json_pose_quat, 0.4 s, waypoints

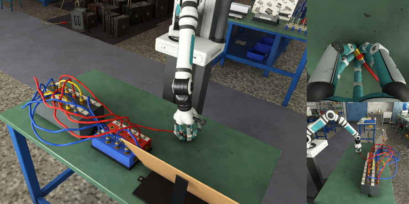R 555 349 19, -8 21 -98, 35 -91 -22, 26, tips 0 -20 148, 16 -5 147, 13 18 147, -12 17 147, -16 -4 148. Base. Camera 1390 679 798, -70 -44 -57, -57 82 6
{"arm": {"position": [0.555, 0.349, 0.019], "rotation": [0.110, -0.978, -0.179, 0.021], "gripper": 0.026, "thumb": [0.000, -0.020, 0.148], "index": [0.016, -0.005, 0.147], "middle": [0.013, 0.018, 0.147], "ring": [-0.012, 0.017, 0.147], "little": [-0.016, -0.004, 0.148]}, "base": [0.000, 0.000, 0.000]}

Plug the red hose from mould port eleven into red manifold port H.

{"arm": {"position": [0.555, 0.345, 0.021], "rotation": [0.290, -0.940, -0.172, 0.056], "gripper": 0.010, "thumb": [0.000, -0.017, 0.146], "index": [0.013, -0.004, 0.146], "middle": [0.010, 0.014, 0.145], "ring": [-0.009, 0.012, 0.145], "little": [-0.010, -0.003, 0.145]}, "base": [-0.001, 0.000, 0.000]}
